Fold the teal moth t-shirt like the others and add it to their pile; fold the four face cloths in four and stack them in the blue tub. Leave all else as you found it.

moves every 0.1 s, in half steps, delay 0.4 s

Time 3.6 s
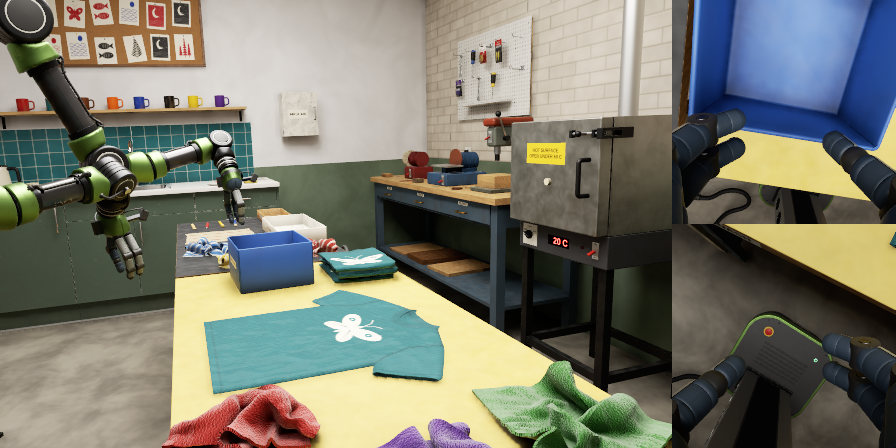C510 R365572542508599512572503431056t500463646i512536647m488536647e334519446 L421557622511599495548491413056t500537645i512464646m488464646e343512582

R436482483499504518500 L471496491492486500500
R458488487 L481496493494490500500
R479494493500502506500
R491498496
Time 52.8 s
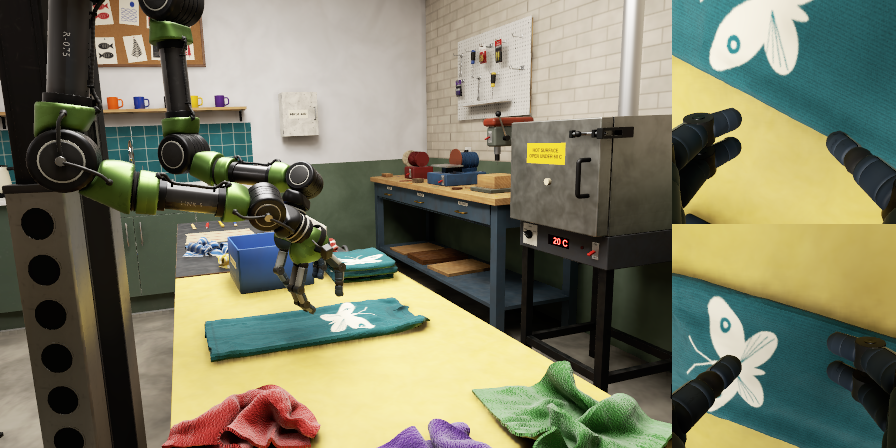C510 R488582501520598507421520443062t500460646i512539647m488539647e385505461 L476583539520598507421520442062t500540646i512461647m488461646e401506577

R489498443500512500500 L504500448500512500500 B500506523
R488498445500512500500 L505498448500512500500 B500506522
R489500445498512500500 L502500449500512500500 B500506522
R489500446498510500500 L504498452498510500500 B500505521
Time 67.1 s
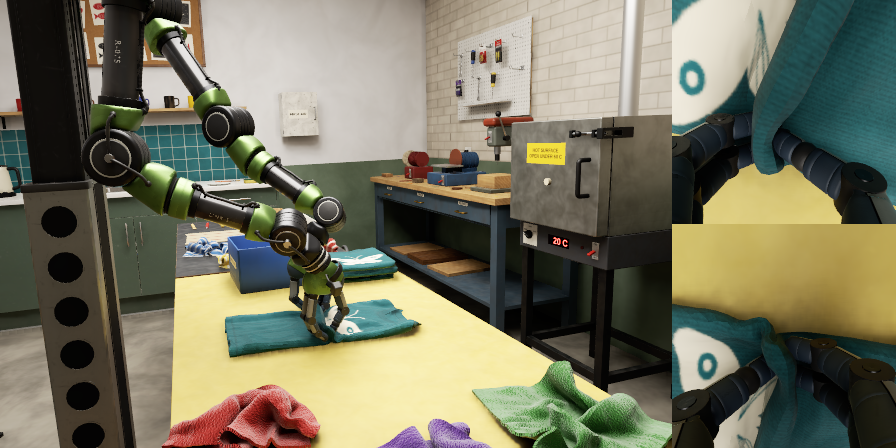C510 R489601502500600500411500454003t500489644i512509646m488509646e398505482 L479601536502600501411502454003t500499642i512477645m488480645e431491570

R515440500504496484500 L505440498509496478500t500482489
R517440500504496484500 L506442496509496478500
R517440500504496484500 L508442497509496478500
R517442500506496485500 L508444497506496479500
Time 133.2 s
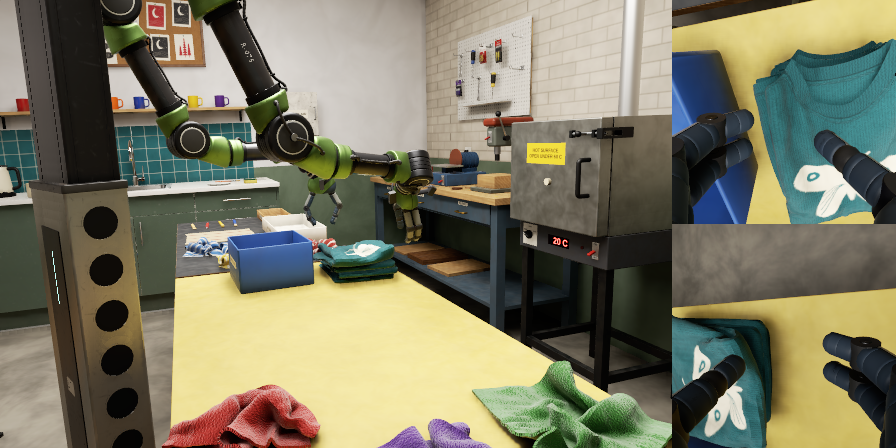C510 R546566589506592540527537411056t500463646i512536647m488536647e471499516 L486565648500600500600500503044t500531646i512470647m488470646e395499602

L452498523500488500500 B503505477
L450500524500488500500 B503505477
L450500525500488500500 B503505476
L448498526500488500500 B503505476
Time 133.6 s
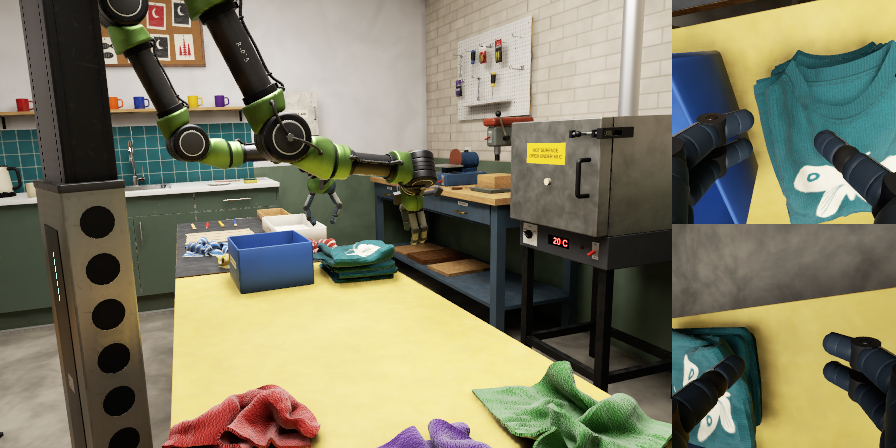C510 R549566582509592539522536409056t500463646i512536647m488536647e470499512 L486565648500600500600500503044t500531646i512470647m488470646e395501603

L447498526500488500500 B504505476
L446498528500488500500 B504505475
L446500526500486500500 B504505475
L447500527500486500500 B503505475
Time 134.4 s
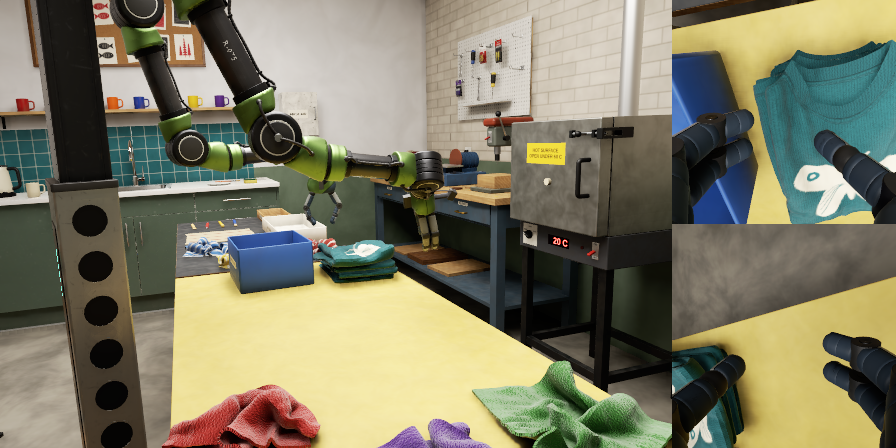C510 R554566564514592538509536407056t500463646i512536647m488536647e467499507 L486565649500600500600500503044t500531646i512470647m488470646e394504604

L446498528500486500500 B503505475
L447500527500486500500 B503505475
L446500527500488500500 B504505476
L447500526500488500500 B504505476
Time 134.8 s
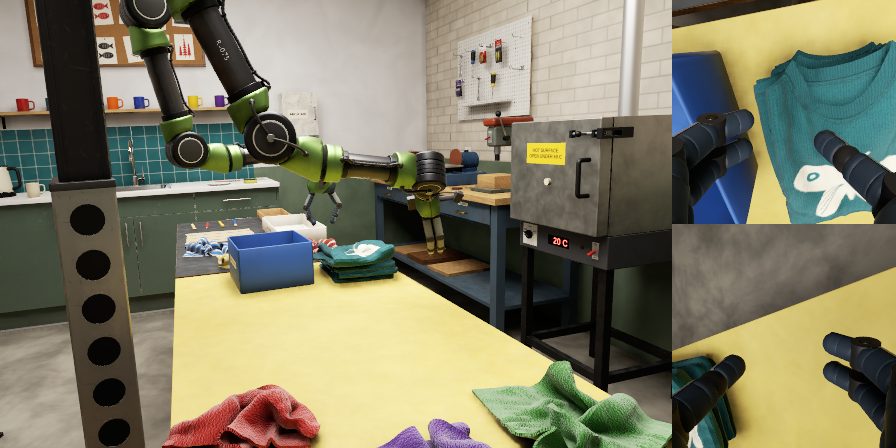C510 R556566554517592536502537407056t500463646i512536647m488536647e465499503 L486565649500600500600500503044t500531646i512470647m488470646e393505604

L448500527500488500500 B503505476
L449498526500488500500 B503505476
L449498524500488500500 B503505477
L452498524502488501500 B503505478
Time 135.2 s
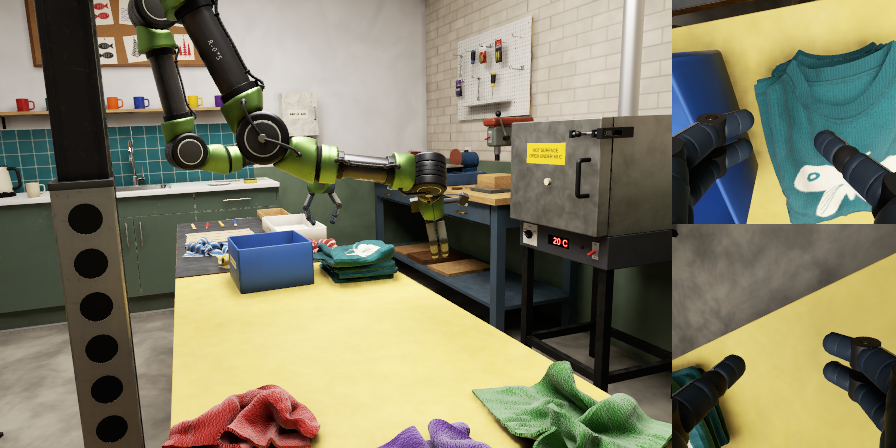C510 R557566543520592535495537407056t500463646i512536647m488536647e462499499 L486565649500600500600500503044t500531646i512470647m488470646e393506604

L453500523502488501500 B503504479
L456498523500490500500 B503504479
L457500522500490500500 B503504480
L458500521500490500500 B503504481
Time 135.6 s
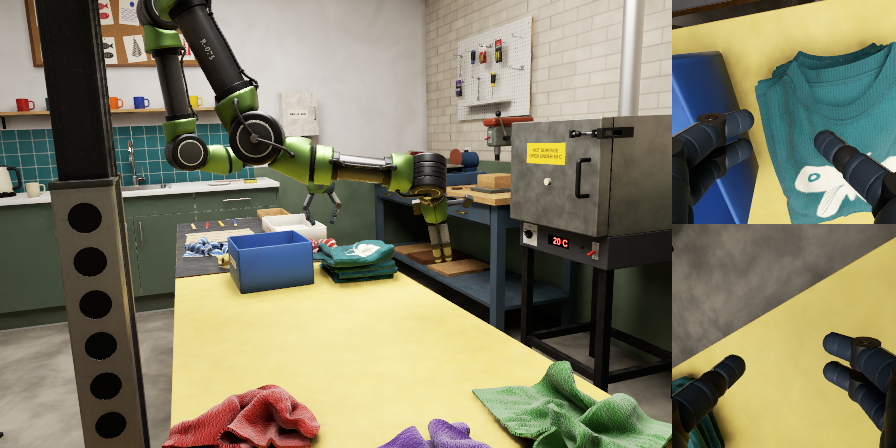C510 R558566533522592533488537408056t500463646i512536647m488536647e459499497 L485565649500600500600500504044t500531646i512470647m488470646e393506604

L459498519500490500500 B503504482
L460498518500492500500 B502504482
L465498518500492500500 B502503483
L466500516500492500500 B502503485
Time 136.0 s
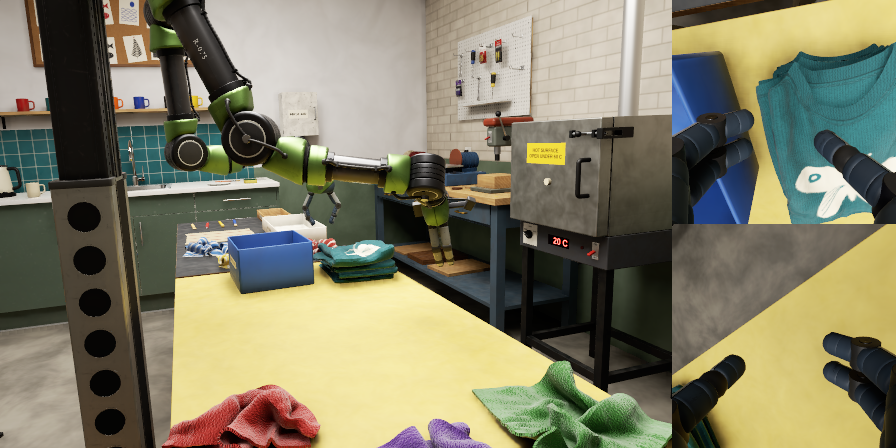C510 R557566526524592532483536408056t500463646i512536647m488536647e457499495 L485565649500600500600500504044t500531646i512470647m488470646e393506604

L468500516500492500500 B502503487
L471500514500494500500 B502503487
L473498513500494500500 B502502488
L477498510 B502502489
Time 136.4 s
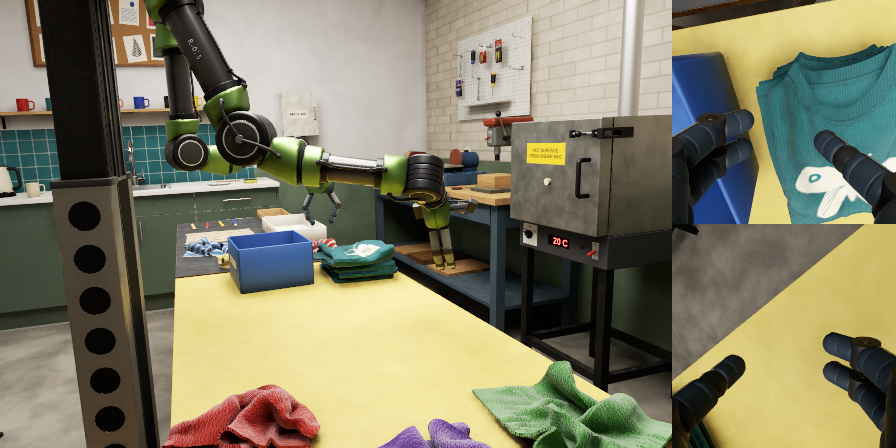C510 R557566518526592531478536410056t500463646i512536647m488536647e455499493 L485565649500600500600500504044t500531646i512470647m488470646e394506603

L479498511502496500500 B501502491
L481500510502496500500 B501502492
L482500508500496500500 B501501493
L486498507500496500500 B501501495
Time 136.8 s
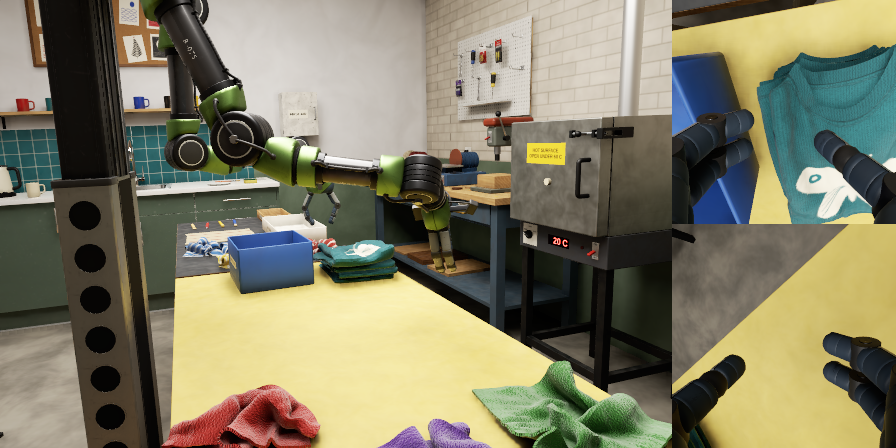C510 R556566513527592530475536410056t500463646i512536647m488536647e454499491 L485565649500600500600500504044t500531646i512470647m488470646e394506602

L489498504 B500501496
hold
L493500503 B500500498
hold
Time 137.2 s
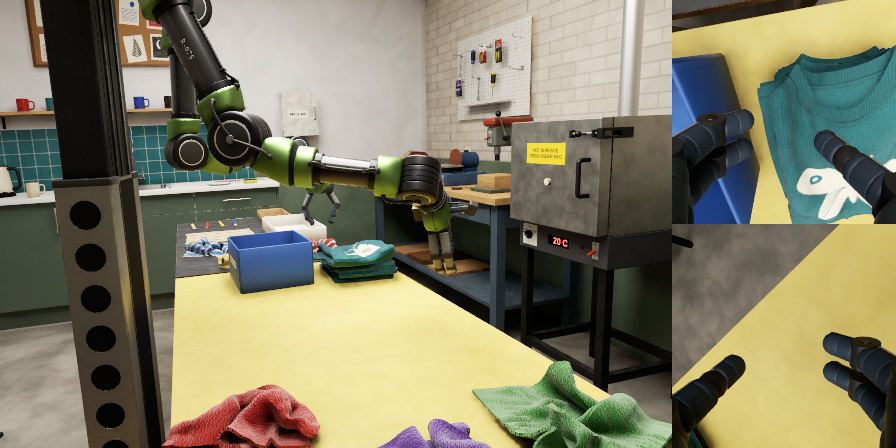C510 R556566510527592529473536411056t500463646i512536647m488536647e453499491 L485565649500600500600500504044t500531646i512470647m488470646e394506602

hold
hold
L512502501500500502500t500505500i500495500m500495500
L528504502499502504500t500513500i500487500m500487500
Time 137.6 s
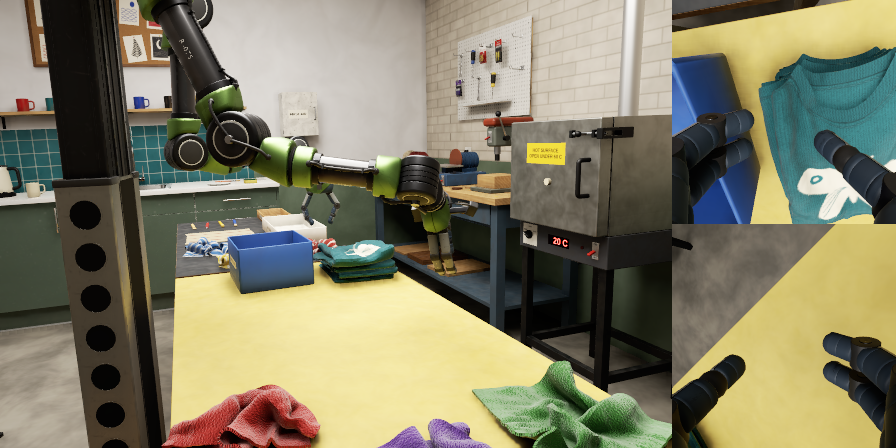C510 R555566509528592529472536411056t500463646i512536647m488536647e452499491 L484565649500600500600500504044t500531646i512470647m488470646e394506601

L548506505500504508500t500521500i500479500m500479500
L562510508500504510500t500519500i500481500m500481500
L570510507501504513500
L574512506499504512500
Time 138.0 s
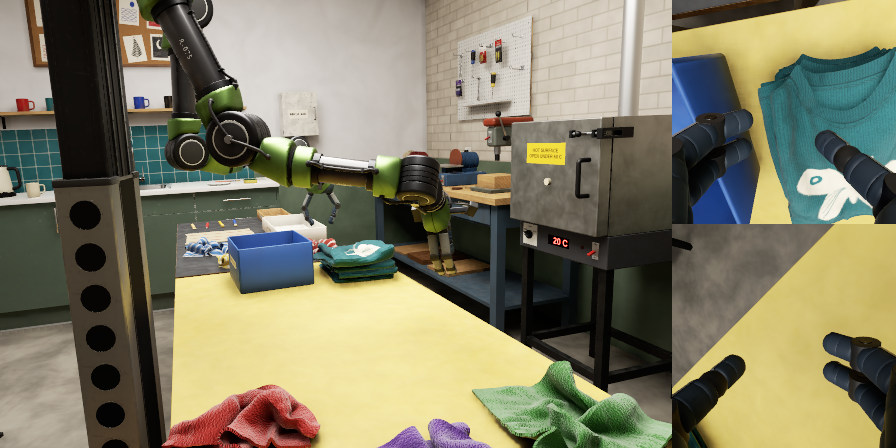C510 R555566509528592529472536411056t500463646i512536647m488536647e452499490 L485565650500600500600500504048t500533646i512468647m488468646e394506602

L574510506499504512500
L574510506500506510500
L574510506500506510500
L574512506500506510500
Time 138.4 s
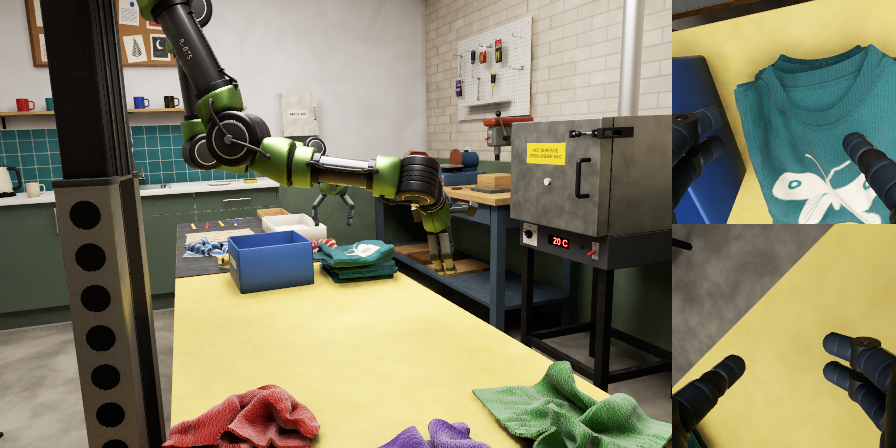C510 R556566509528592529472536411056t500463646i512536647m488536647e452499490 L496567651493600500600507502088t500553646i512448647m488448647e404506608

L574512506501504513500
L572510506501504513500
L567508505500504510500
L558508505500504508500
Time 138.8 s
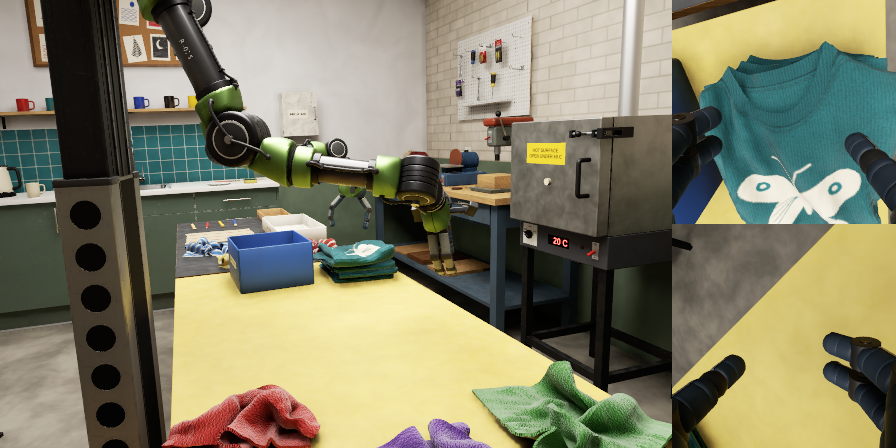C510 R555566509528592529472536411056t500463646i512536647m488536647e452499491 L508569652486599500599514499090t500554646i512447647m488447647e419504614

L546506504501504506500
L534504502501502504500
L518500502
hold
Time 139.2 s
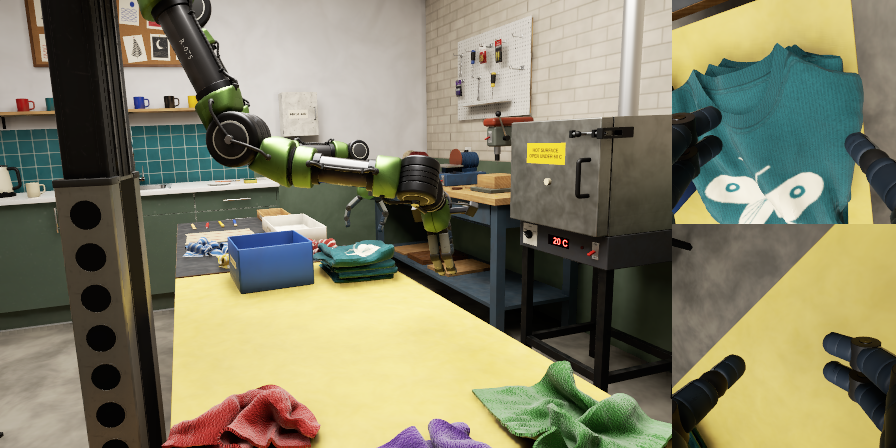C510 R556566509528592529472536411056t500463646i512536647m488536647e452499491 L521572653479598501598521496090t500554646i512447647m488447647e434499620

L500498500500500500500
hold
hold
hold
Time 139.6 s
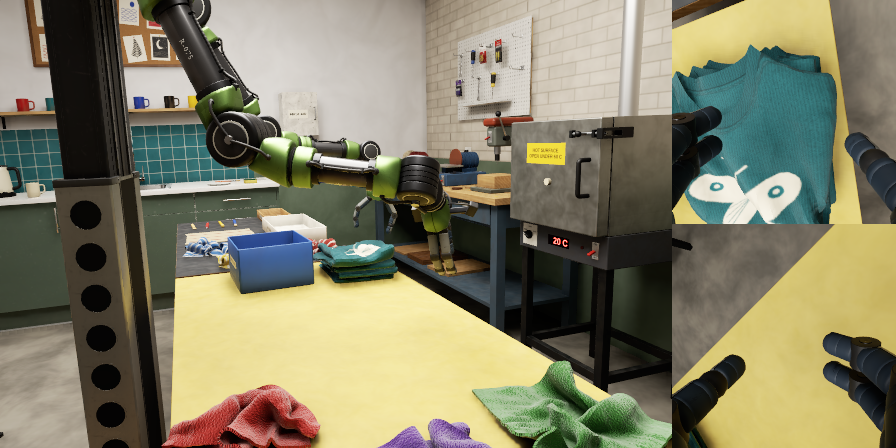C510 R555566509528592529472536411056t500463646i512536647m488536647e452499491 L527572653476597501597524495090t500554646i512447647m488447647e444494623

hold
hold
L498500500
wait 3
L500502500500498498500t500497500i500504500m500504500
L500508502499496496500t500491500m500505500
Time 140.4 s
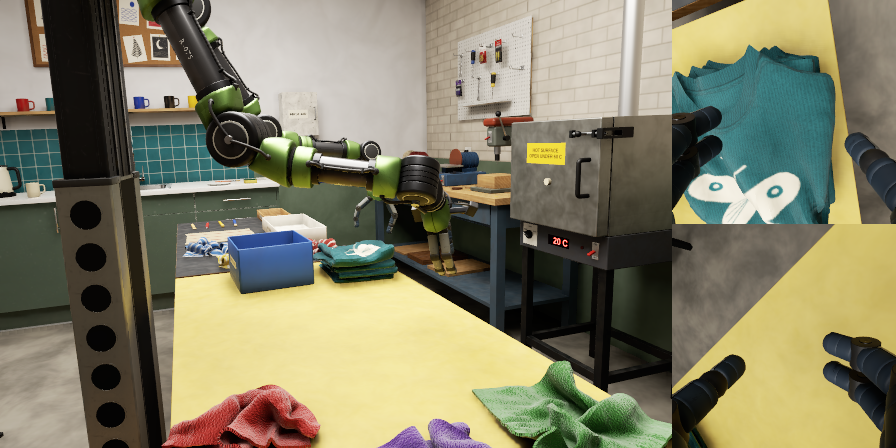C510 R555566509528592529472536411056t500463646i512536647m488536647e452499491 L527573653476597501597524495090t500554646i512447647m488447647e444494623

L501516504499494494500t500496500i500505500m500505500
L503522507500492492500t500496500i500505500m500505500
L504526509500492490500t500497500i500505500m500505500
L504526509500490490500i500502500m500503500
L502526509500490490500t500487499i500509500m500509500
L503526507500490490500t500497500i500503500m500503500
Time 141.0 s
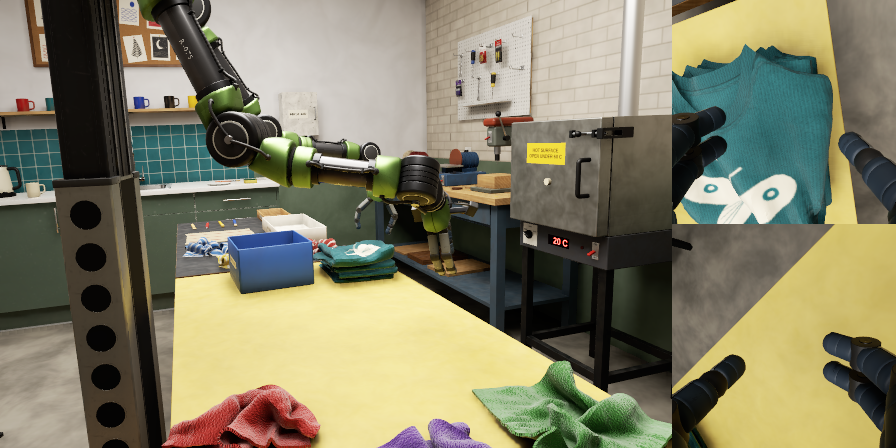C510 R555566509528592529472536411056t500463646i512536647m488536647e452499491 L527575654478598501598522497080t500548646i512452647m488452646e444494623

L501528504t500501500i500501500m500500501
L499528504501496494500i500497500m500497500
L500528502501498496500
L498528500501500496500
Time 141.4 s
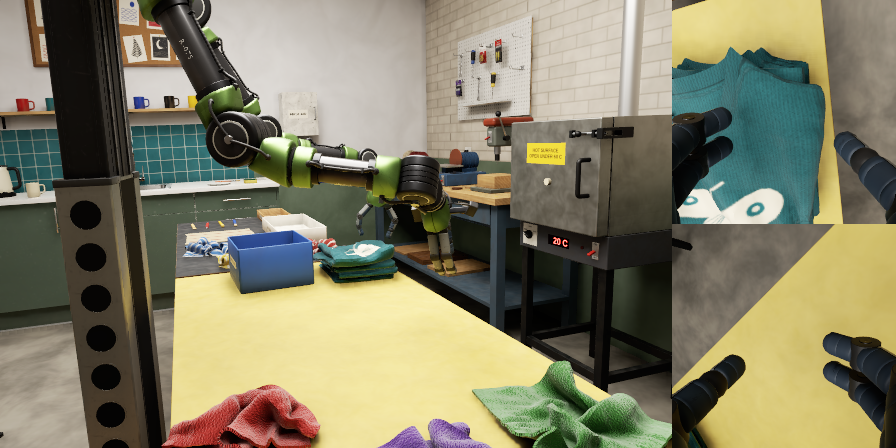C510 R555566509528592529472536411056t500463646i512536647m488536647e452499491 L528579655483599500599517502071t500544646i512456647m488456647e444494624

L500524500499500496500
L498522500
L498516500
L496512499500500498500
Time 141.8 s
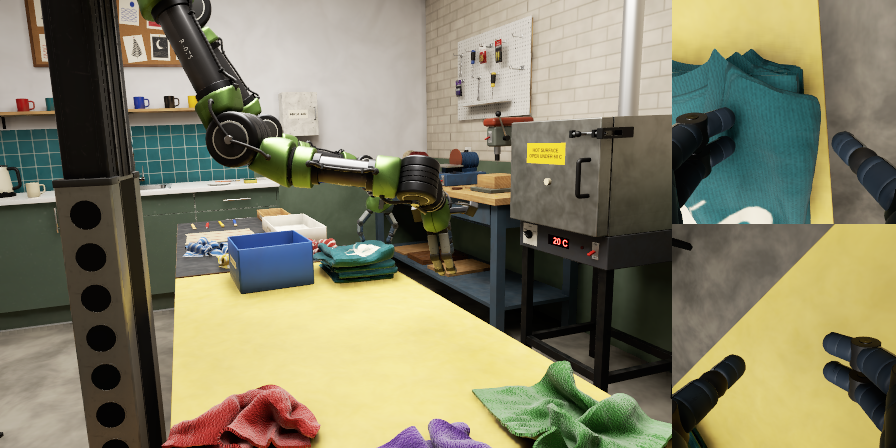C510 R555566509528592529472536411056t500463646i512536647m488536647e452499491 L529584656486599500599514505071t500544646i512457647m488456647e444494624

L498506500
hold
L498500500
hold
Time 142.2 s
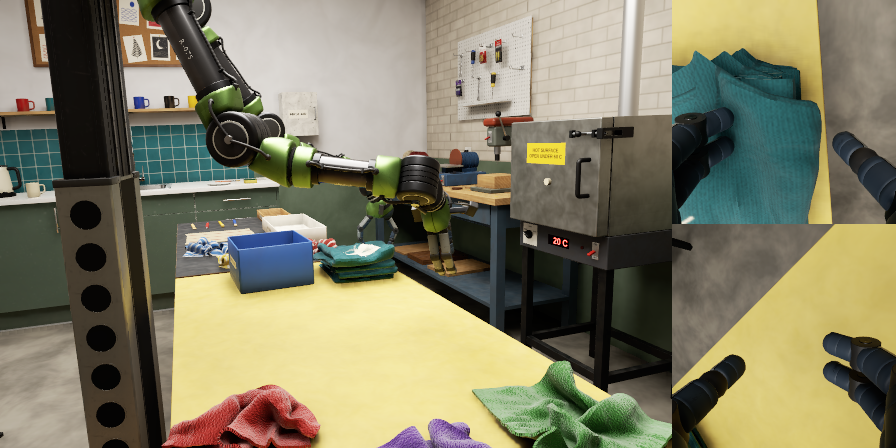C510 R555566509528592529472536411056t500463646i512536647m488536647e452499491 L529588656488599499599512505072t500545646i512456647m488456647e446493625

hold
Lt500492500i500508500m500509500
L496498499t500489500i500512500m500512500
Lt500488500i500512500m500512500
Lt500488500i500512500m500512500
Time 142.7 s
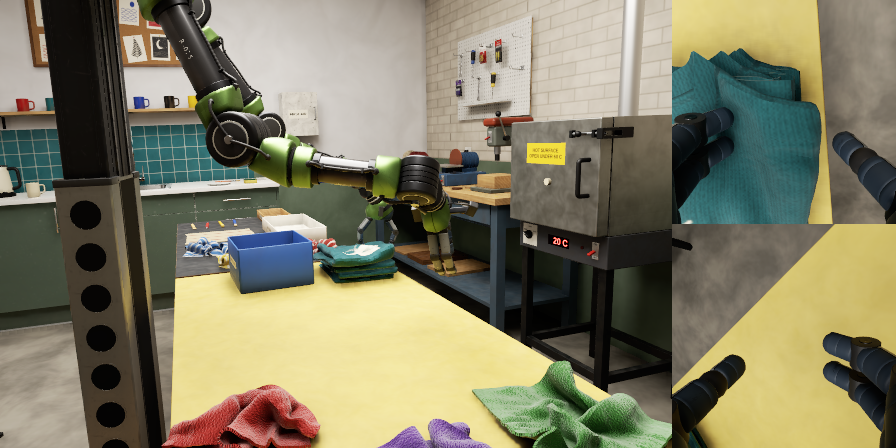C510 R555566509528592529472536411056t500463646i512536647m488536647e452499491 L529589656489599499599511505072t500545646i512456647m488456647e446492625

Lt500487500i500512500m500512500
Lt500487500i500512500m500512500
Lt500487500i500513500m500512500
Lt500487500i500513500m500513500
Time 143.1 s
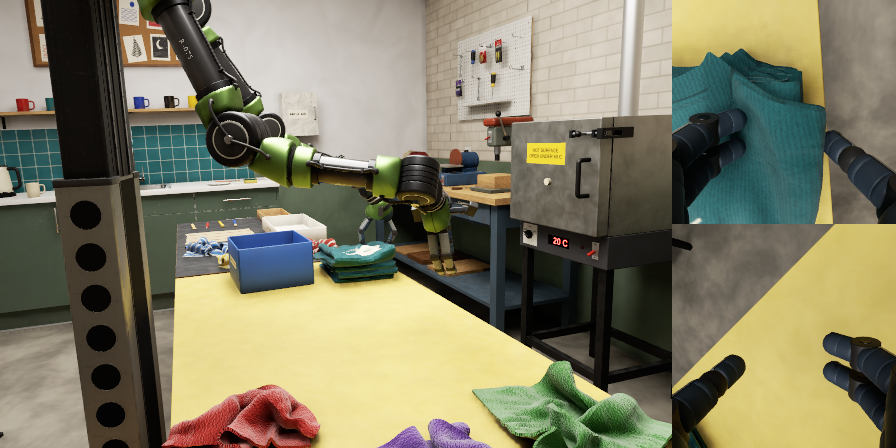C510 R555566509528592529472536411056t500463646i512536647m488536647e452499491 L529589656489599499599511505051t500534646i512466647m488466647e446493625

Lt500494500i500511500m500513500
Lt500494499i500506499m500506499
Lt500498499i500502499m500503499
Lt500489496i500507497m500507497
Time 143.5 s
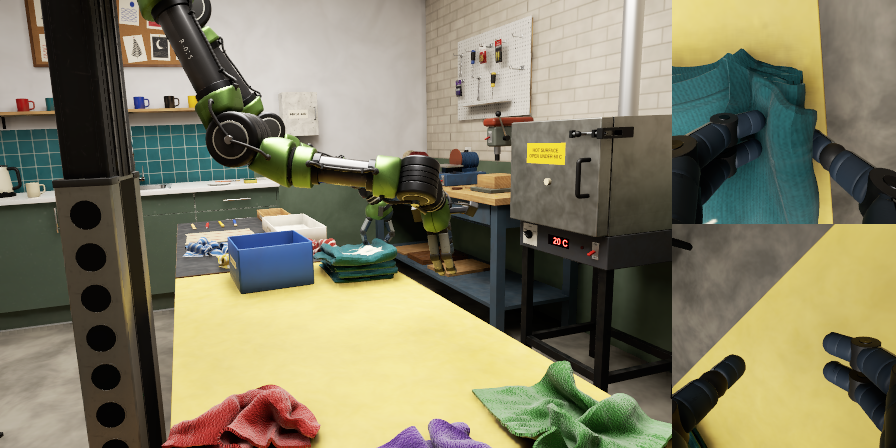C510 R555566509528592529472536411056t500463646i512536647m488536647e452499491 L529589656489599499599511505023t500519646i512480647m488478647e446493625

Lt500482492i500513495m500514495
Lt500479489i500516493m500516493
Lt500483491i500514494m500514494
L496498499t500485493i500512495m500512495
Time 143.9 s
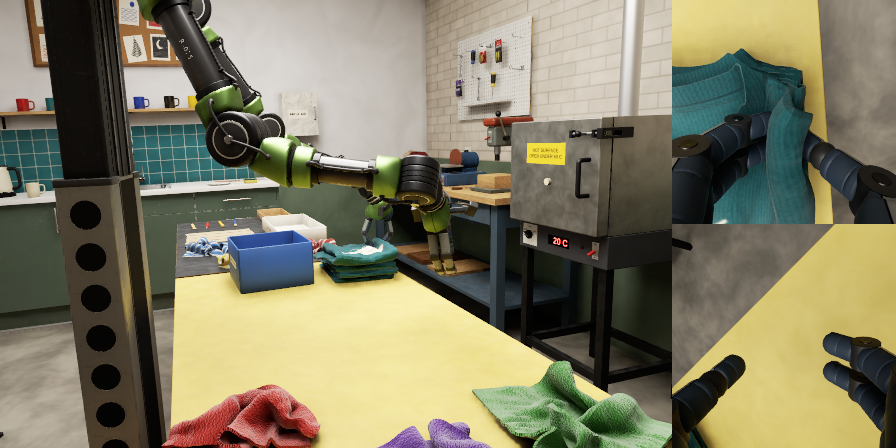C510 R555566509528592529472536411056t500463646i512536647m488536647e452499491 L529589656489599499599511505009t500512645i512487646m488486647e446493625

Lt500487494
L494498499i500511496m500511496
hold
L494498499t500488494m500510496
Li500510496
